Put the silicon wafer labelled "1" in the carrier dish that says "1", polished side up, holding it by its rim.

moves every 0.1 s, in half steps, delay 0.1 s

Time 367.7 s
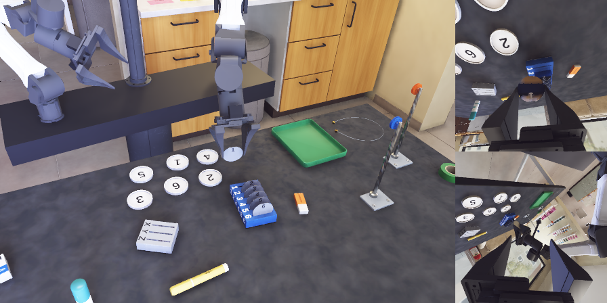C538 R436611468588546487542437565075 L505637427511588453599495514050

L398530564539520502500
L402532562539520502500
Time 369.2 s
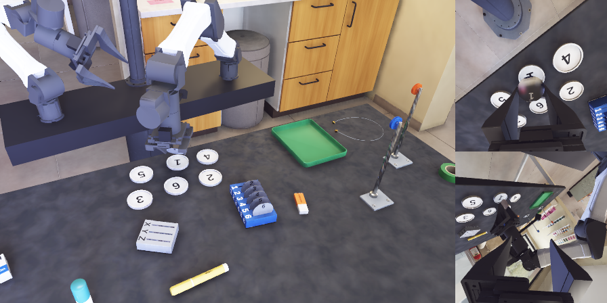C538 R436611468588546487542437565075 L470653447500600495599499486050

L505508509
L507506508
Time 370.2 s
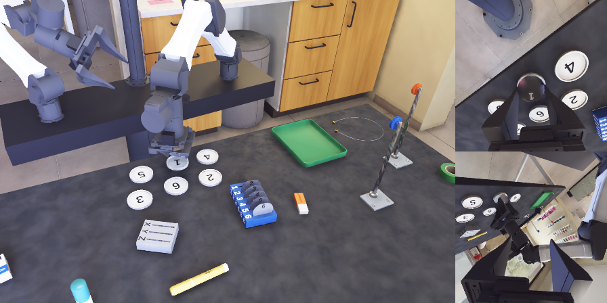C538 R436611468588546487542437565075 L471658450499600494599500486050

L503522493
L503522493
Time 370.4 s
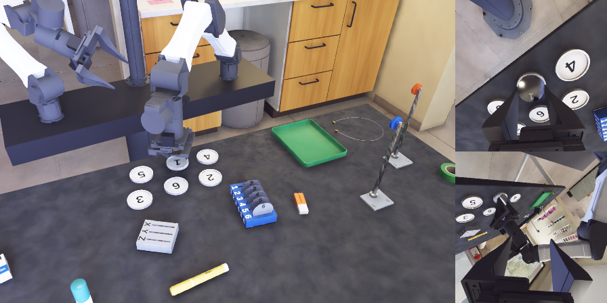C538 R436611468588546487542437565075 L471658449499600494599500486050

hold
L503518498
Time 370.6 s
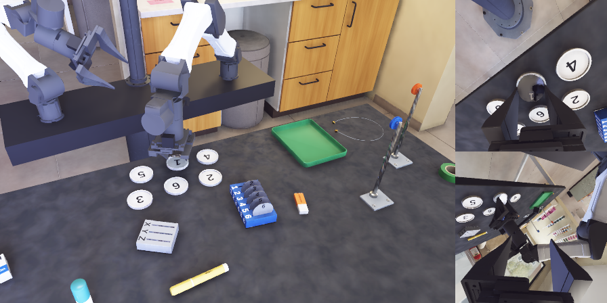C538 R436611468588546487542437565075 L471659449498600494599501486050

hold
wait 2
L503514498502500499505
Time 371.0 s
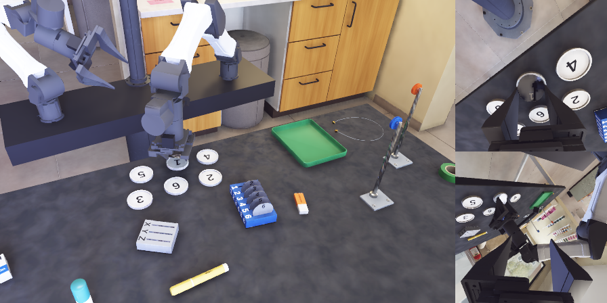C538 R436611468588546487542437565075 L471659449498600493599501486050

L503512498502500499506
hold
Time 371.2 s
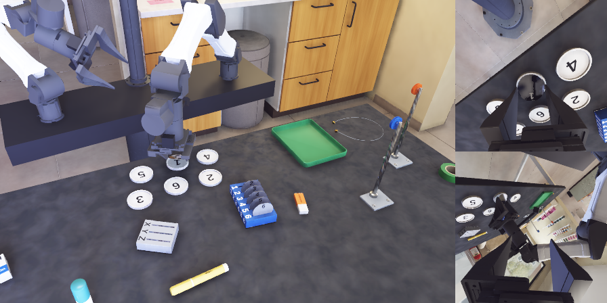C538 R436611468588546487542437565075 L471659449499600493599500486055

hold
hold
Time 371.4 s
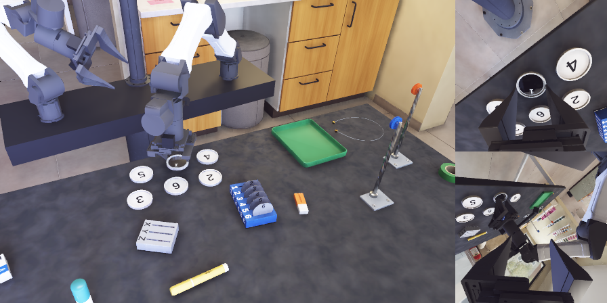C538 R436611468588546487542437565075 L471659448499600493599500486056

L502506499
L500484496498500501500
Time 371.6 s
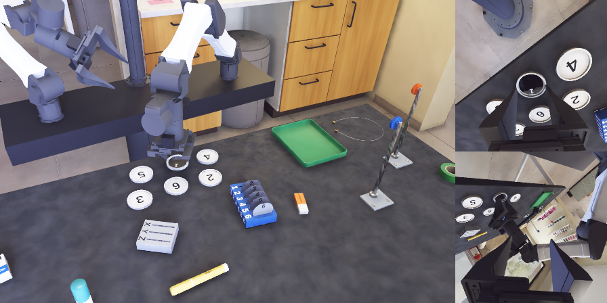C538 R436611468588546487542437565075 L471659448499600493599501486056

L500458496494500501507
L497440502487502501500
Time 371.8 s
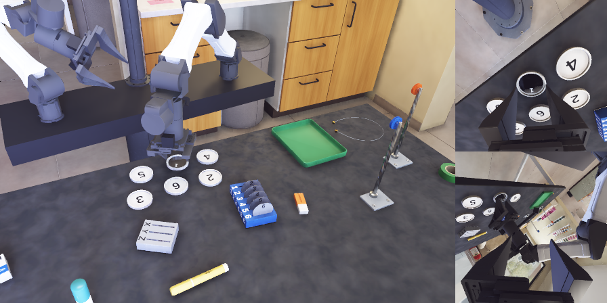C538 R436611468588546487542437565075 L471658448498600493599501486056

L496426505478502502508
L496414509472500503500
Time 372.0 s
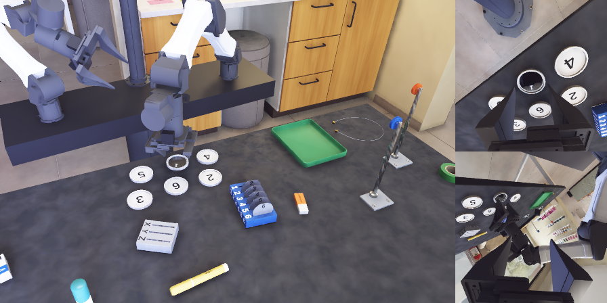C538 R436611468588546487542437565075 L471656448498600492599501486063

L497410514470500504505
L499422517474500504500
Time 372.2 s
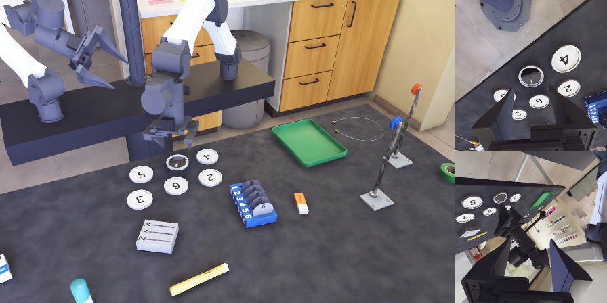C538 R436611468588546487542437565075 L471648449497598482599500485070

L500442519480500502500
L499466514
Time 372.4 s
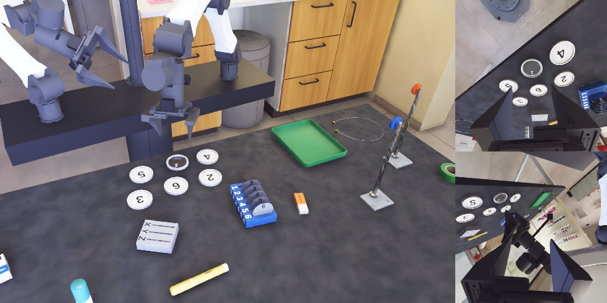C538 R436611468588546487542437565075 L470641450496597475599500485075

L501484509496498500500
hold
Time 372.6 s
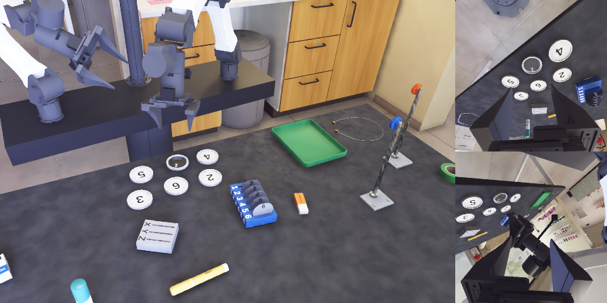C538 R436611468588546487542437566075 L470636452495595470599500485075

hold
hold
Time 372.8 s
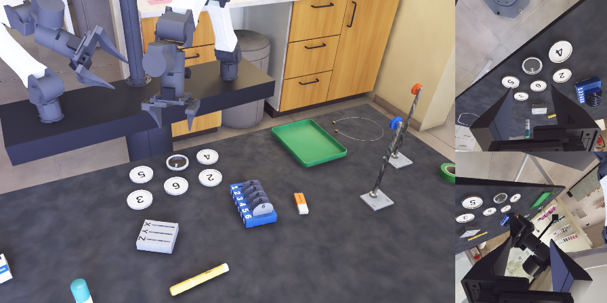C538 R436611468588546487542437565075 L471637452495595470599500486075

hold
hold
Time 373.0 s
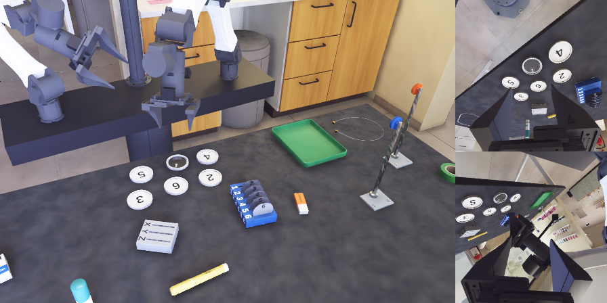C538 R436611468588546487542437565075 L471637452495595470599500485075

hold
hold
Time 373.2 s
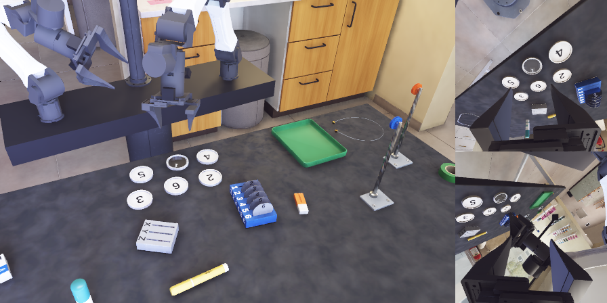C538 R436611468588546487542437565075 L471637452495595470599500485075

hold
hold
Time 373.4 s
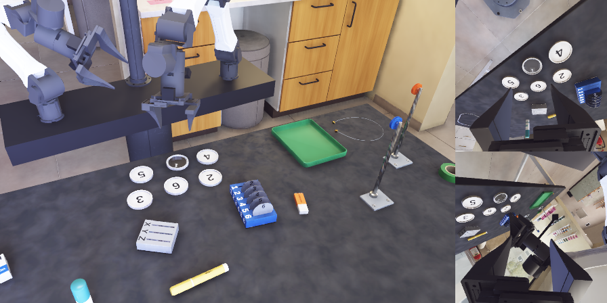C538 R436611468588546487542437565075 L471637452495595470599500485075

hold
